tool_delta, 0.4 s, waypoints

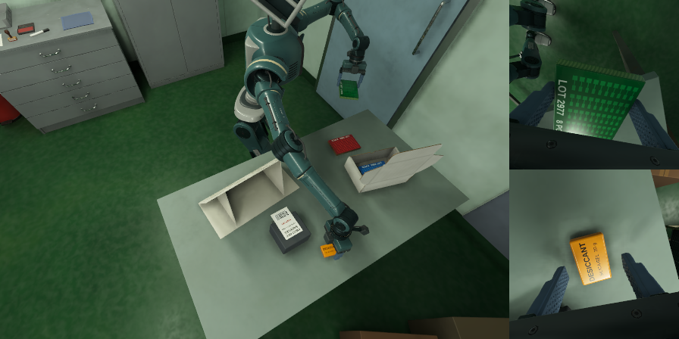R 307 950 276, 4 99 -14, 24 -14 -96, 70. L 515 848 1119, -1 98 -20, 99 -2 -14, 95. Base. Camera 988, 1 83 55, 100 -1 0

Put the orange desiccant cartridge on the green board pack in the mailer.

R501496525500500500469 L436560528507498526492 B500500500
